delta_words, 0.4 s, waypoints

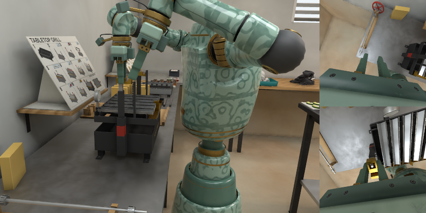R -132 161 934, 1 100 0, 11 0 99, 24. L -62 96 643, -38 92 -8, -6 7 100, 28. Base. Camera 484, 1 27 96, 100 -3 0

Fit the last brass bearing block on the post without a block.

R right 1 down 8 tipaway 0 close 24
